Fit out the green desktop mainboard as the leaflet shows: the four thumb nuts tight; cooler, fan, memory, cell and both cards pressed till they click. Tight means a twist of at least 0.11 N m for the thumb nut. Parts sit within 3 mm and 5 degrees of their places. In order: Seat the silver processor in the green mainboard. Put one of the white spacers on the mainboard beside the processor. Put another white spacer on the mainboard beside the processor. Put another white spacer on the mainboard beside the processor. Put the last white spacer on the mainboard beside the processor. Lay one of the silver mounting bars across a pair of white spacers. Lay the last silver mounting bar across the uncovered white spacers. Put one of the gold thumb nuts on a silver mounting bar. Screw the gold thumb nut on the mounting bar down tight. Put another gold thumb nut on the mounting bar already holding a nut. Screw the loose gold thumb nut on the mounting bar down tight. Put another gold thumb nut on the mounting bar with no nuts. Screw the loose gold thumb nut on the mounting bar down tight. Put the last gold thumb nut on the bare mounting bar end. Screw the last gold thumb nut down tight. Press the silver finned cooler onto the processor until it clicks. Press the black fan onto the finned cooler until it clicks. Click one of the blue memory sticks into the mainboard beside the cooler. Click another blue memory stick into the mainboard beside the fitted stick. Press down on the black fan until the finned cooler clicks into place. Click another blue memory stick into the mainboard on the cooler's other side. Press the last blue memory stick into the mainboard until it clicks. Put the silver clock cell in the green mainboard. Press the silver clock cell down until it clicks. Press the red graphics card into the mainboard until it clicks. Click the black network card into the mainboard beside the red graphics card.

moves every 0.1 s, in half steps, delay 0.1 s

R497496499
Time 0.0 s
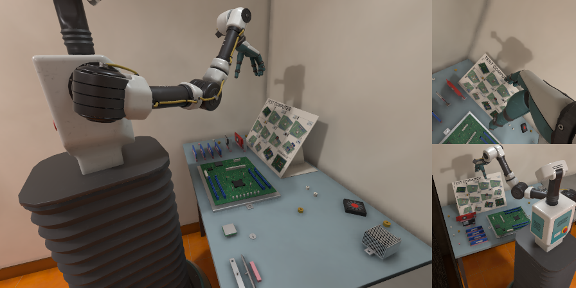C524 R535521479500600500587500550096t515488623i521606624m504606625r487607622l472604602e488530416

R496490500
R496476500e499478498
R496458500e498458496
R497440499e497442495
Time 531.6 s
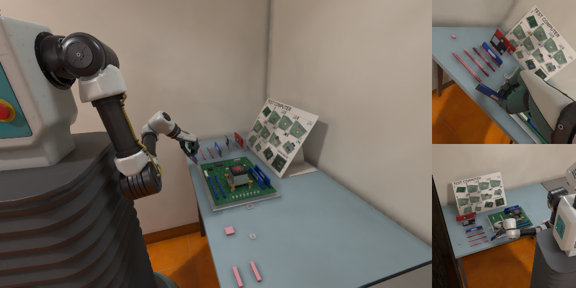C524 R465606458506600504586493550002t515538624i523555625m506555625r490542556l478542551e441580366

B485496474
B474494456
B466493442
B461492435
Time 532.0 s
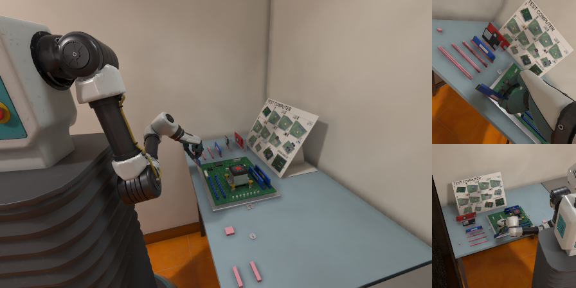C524 R472606448506600503590493544002t515538624i523555625m506555625r490542556l478542551e443579356

B462492436
B468493445
B477495459
B488497478
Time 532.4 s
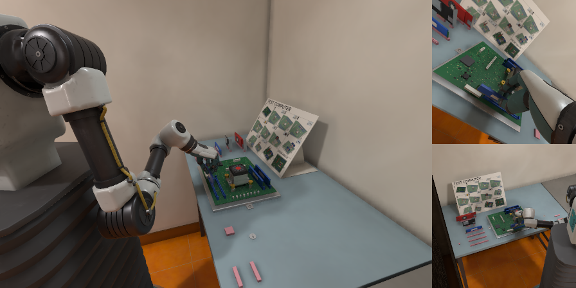C524 R489606413506600503596493528002t515538624i523555625m506555625r490542556l478542551e444580331

hold
hold
hold
hold
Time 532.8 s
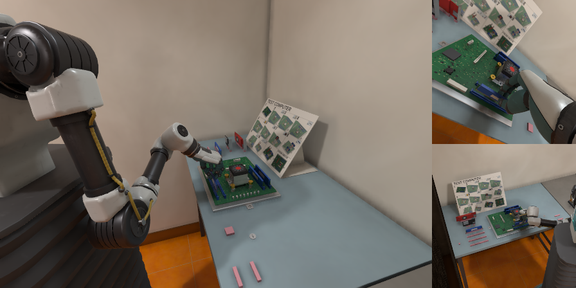C524 R492606408507600502597493524002t515538624i523555625m506555625r490542556l478542551e443580326

hold
hold
hold
hold
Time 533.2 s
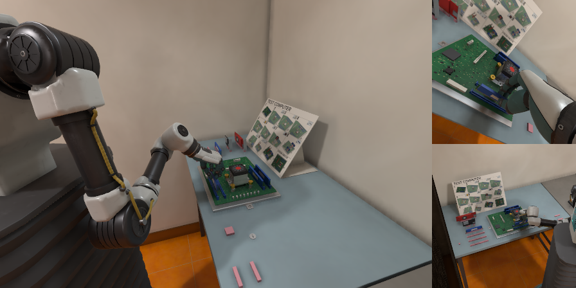C524 R492606407507600502597493524002t515538624i523555625m506555625r490542556l478542551e444580326

R497502504
R496506506
R495506504
R497500504500498500500
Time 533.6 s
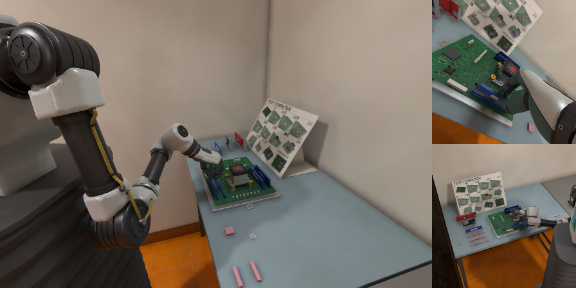C524 R492607408507600502597493524002t515538624i523555625m506555625r490542556l478542551e443580326

R498498501
hold
hold
hold
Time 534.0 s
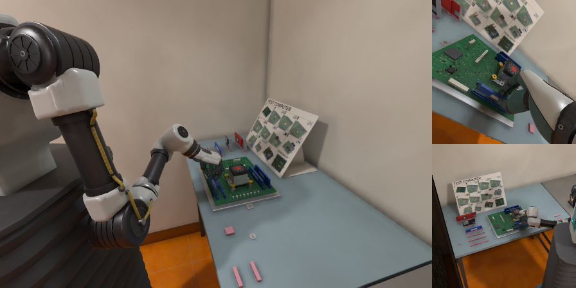C524 R492607408507600502597493525002t515538624i523555625m506555625r490542556l478542551e443580326

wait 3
R497500499
R497504499500502500500
R496506497
R497508499500502500500
R498508501
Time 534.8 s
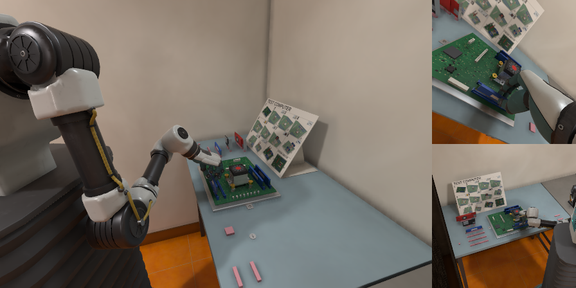C524 R491608408506600502597493524002t515538624i523555625m506555625r490542556l478542551e443580325

R498510501
R496508502
R498510501
R498512501
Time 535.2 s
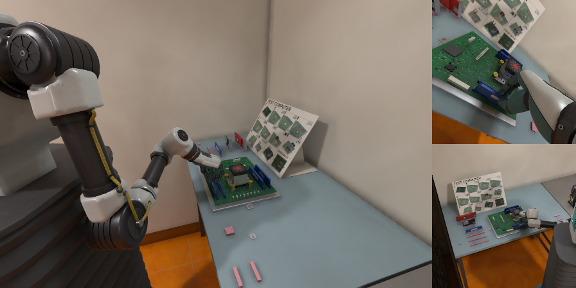C524 R491610408507600502597493524002t514538624i523555625m506555625r490542556l478542551e442580325

R498514501
R496514502
R496516502
R499496503m499493497r499501500
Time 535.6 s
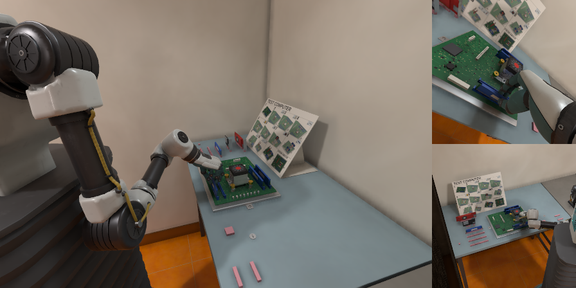C524 R491611408507600502597493523002t514538624i523555625m506555625r490542556l478542551e442580325

hold
hold
hold
R496496502
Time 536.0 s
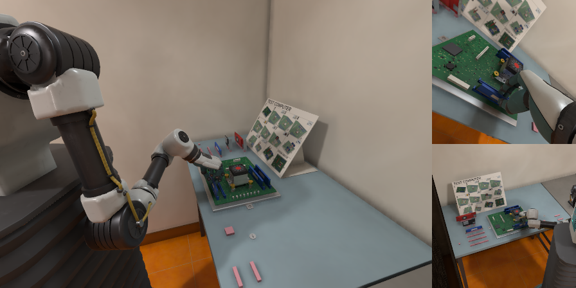C524 R492611408506600502597493523002t514538624i523555625m506555625r489543556l478542551e442580325

hold
R496498502
R496502502500498500500
R496506502
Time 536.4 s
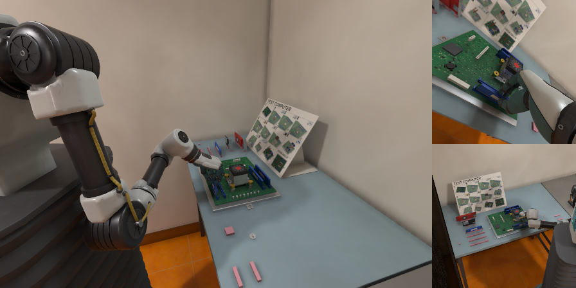C524 R491611408507600502597493523002t514538624i523555625m506555625r489543556l478542551e442580325

R495510503
R495514503498498501500
R495516503498498501500i498491496
R496520502
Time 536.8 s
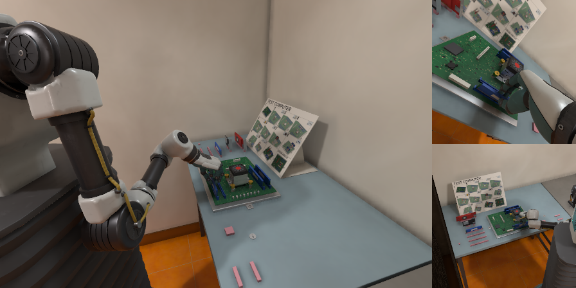C524 R491612408507600502597493525002t514538624i523555625m506555625r489543556l478542551e442580325

R496522502
R496522502
hold
R496516500
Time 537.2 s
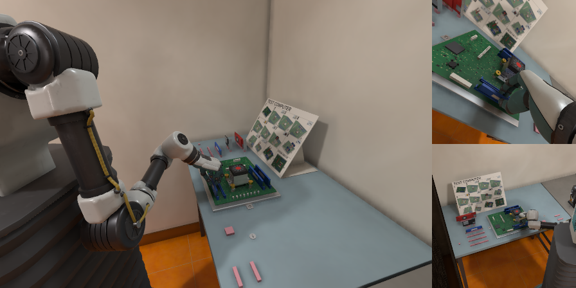C524 R491613408507600502596492525002t513538624i523555625m506555625r489543556l478542551e441580324

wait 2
R496510502
R496504502
R498498501
R498494501
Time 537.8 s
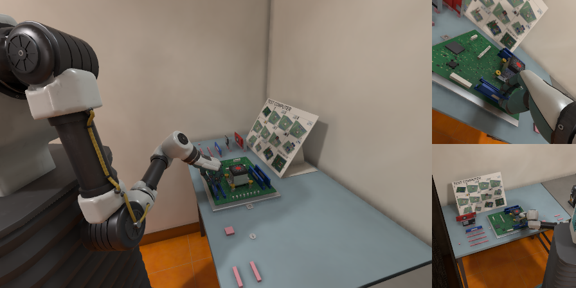C524 R491613408507600502597493525002t513538624i523555625m506555625r489543556l478542551e441580325

hold
R496494502
hold
hold
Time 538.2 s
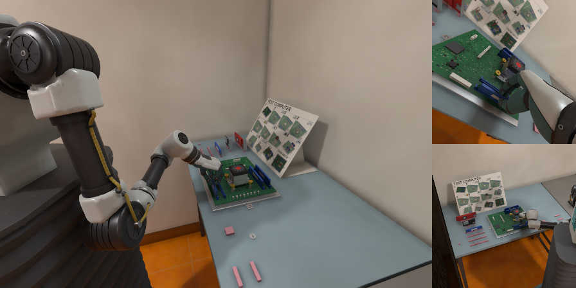C524 R491613408506600501597493525002t514538624i523555625m506555626r489543556l478542551e441580325

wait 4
R498494501t501508497i499495498m500496498
R498492501t500501500i500499500m500499500
R498490501t500498500i500502500m500502500
R498490501t500497500i500503500m500504500
R498492501
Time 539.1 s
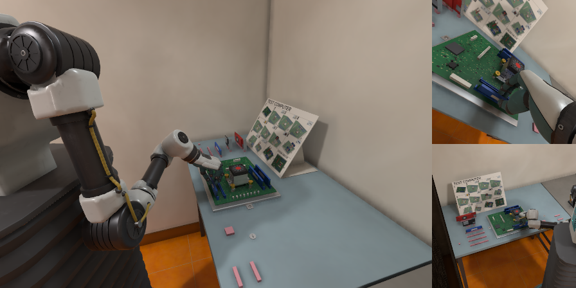C524 R491612408506600502597493525006t513536624i523557625m506557626r489543556l478542551e441580325

R498490501i500502500m500502500
R498482501t501499500i500502500m500502500r500499502l501498504
R498470501t501497500i500504500m500504499r500498506l500499503
R498458501r500499504l501498506
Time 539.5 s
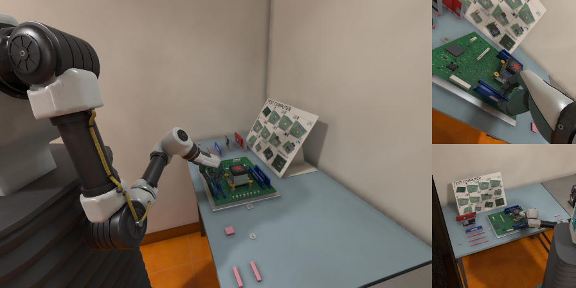C524 R491609408506600502597493525011t514534624i523560625m506560626r490542558l478541553e442580325

R498454501l500499503
R498466501r500500502l500500503
Rl500500502
Rr500500502
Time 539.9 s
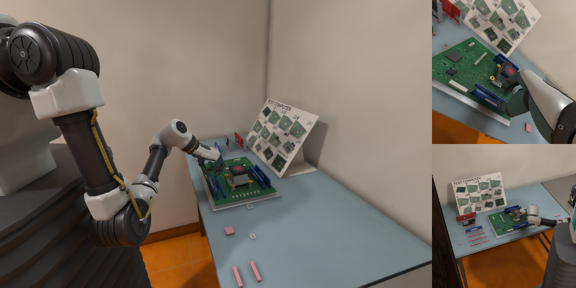C524 R491602408506600502597493525016t514532624i523562625m506563625r490541562l478540557e444580326

Rr500500502l501500502
Rr500500502
Rr500500502l501500501 B502500501
Ri501500500 B510499505
Rr500499501 B520498510
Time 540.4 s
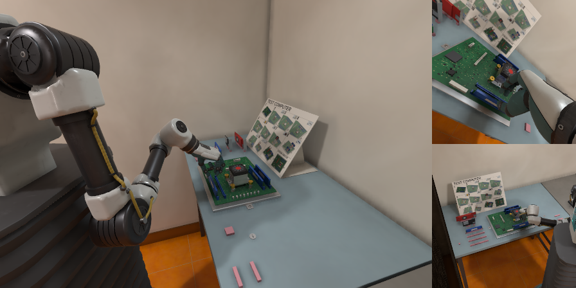C524 R491602408506600502597493525016t514532624i523563625m506563625r490541565l479539559e444580327

B531498515
B539498519
B545497521
B549497523
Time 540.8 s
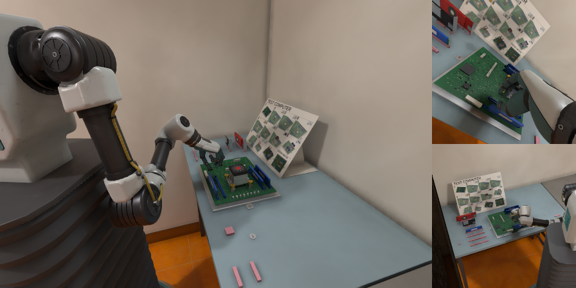C524 R491602426506600502595493530016t514532624i524562625m506563625r490540566l479539559e447580341

B548497523
B546498523
B540498520
B533498516
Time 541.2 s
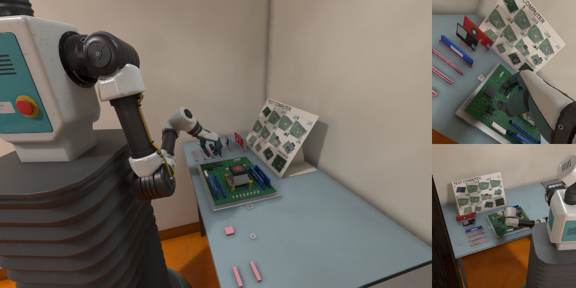C524 R490603452506600502593494536016t514532624i524562625m506563625r490540566l479539559e451580363

B524498511
B513499506
hold
hold
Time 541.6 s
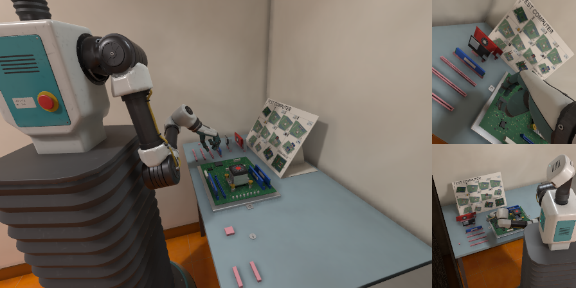C524 R489603464506600502592494538016t514532624i524562625m506563625r490540566l479539559e453580375

hold
hold
hold
hold
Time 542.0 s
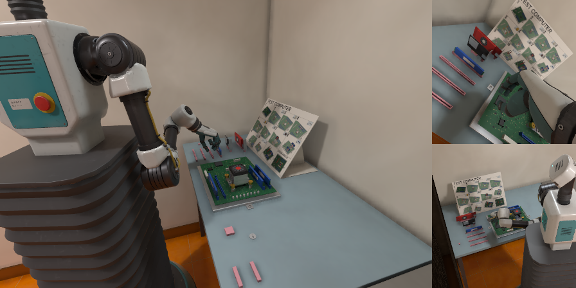C524 R489602462506600503592493538016t514532624i524562625m506563625r490540566l479539559e453580375

hold
hold
R499498503
R502500523500502500500
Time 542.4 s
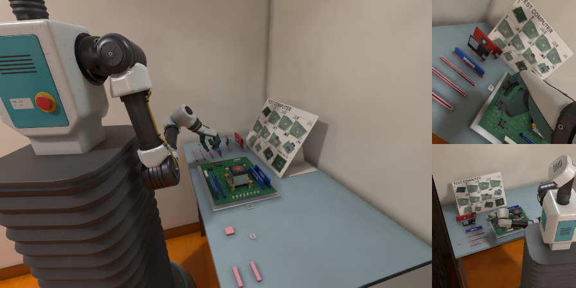C524 R489602463506600502592493538016t514532624i524562625m506563625r490540566l479539559e453580376

R509504551500506500500
R515506582500508500500
R519510600500510500500
R523510613500512500500
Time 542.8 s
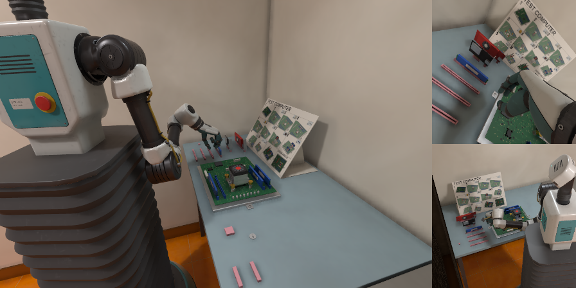C524 R491604473506600502594494535016t514532624i524562625m506563625r490540566l479539559e453580385

R523512613501512497500
R521510610501512497500
R518514593502510499500
R511518564502508499500
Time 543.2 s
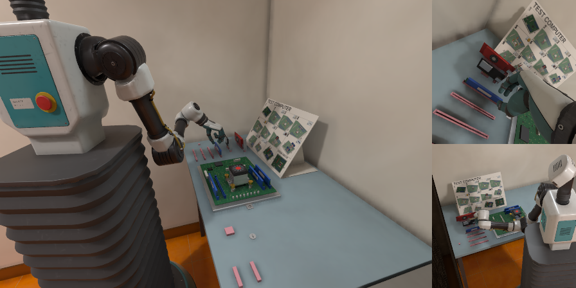C524 R496607495507600501596493527016t514532624i524562625m506563625r490540566l479539559e452578408

R506526535
R502518513
R501506502
hold
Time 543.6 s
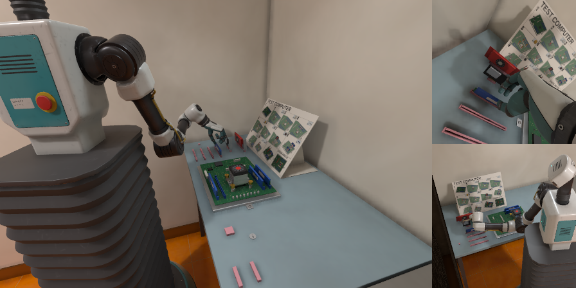C524 R498611502507600501597493524016t514532624i524562625m506563625r490540566l479539559e451575417

hold
R497496499
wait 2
R499494498
hold
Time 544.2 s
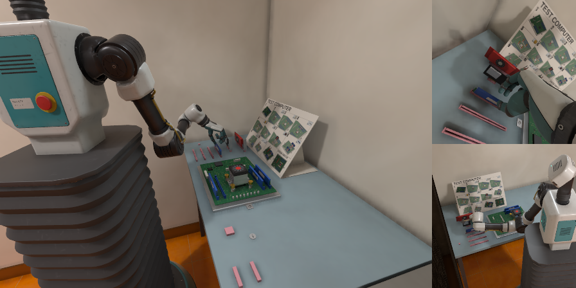C524 R498611502507600502597493524016t514532624i524562625m506563625r490540566l479539559e451575417

hold
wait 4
R497514499
R496530500500502500500
R495536498
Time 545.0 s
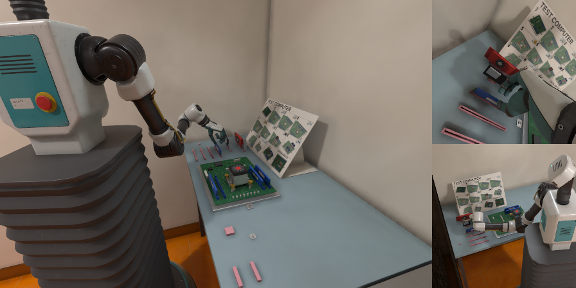C524 R498612502507600502597493524016t514532624i524562625m506563625r490540566l479539559e451575417

R496524500
R497512499
hold
hold
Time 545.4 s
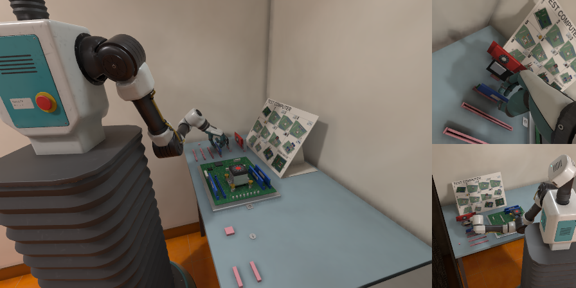C524 R497618502507600501597493524016t514532624i524562625m506563625r490540566l479539559e450575417

Rt501503500i500495500m501496500
hold
Rt500503501i500495500m500496501
Rt500503501i500494500m500496501
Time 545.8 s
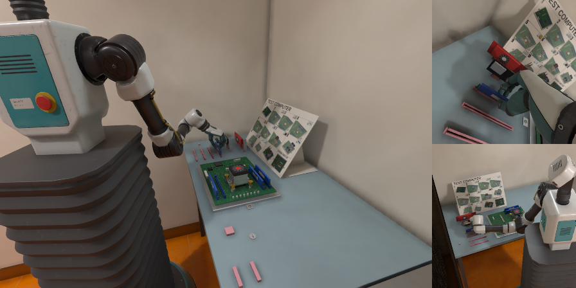C524 R497618502507600502597493524010t515534624i524558625m507560625r490540566l479539559e450575417

Rt500504500m500495500
Rt500506500i499494500m500494500
Rt500501499i499499499m500494499
Rt500506498i499496498m500498498
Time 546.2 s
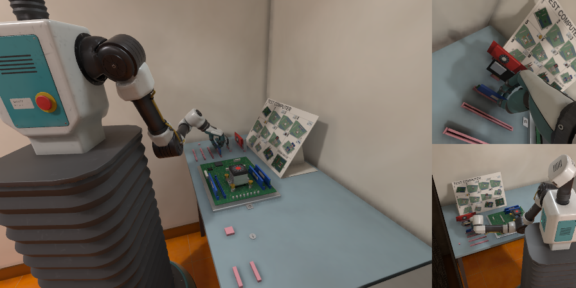C524 R497618502507600502597493524004t515536625i524554627m507555626r490540566l479539559e451575417

Rt501513495i498494497m499496497r500500498l500500498
Rt502520493i498491497m499494496r500500497
Rl501500497
Rr500500497
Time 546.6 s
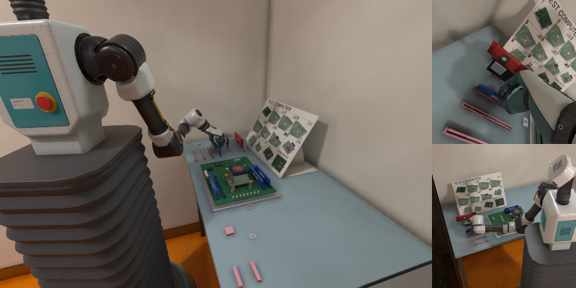C524 R497618502507600502597493524002t515537624i524554626m506554625r490540563l478539558e451575417

Rr500500497l501501498
Rl500500498
Rr500501497l500500498
hold
R497488499r500501497l500501498
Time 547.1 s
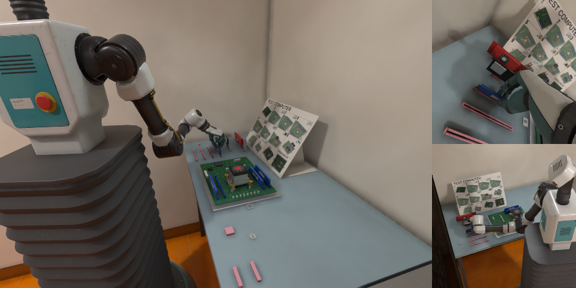C524 R497618502507600502597493523002t515537624i524554626m506555625r490541559l479540554e451575417

R497474499
R499450498
R499428498t502517494i497490496r500501499l500501498
R499406498
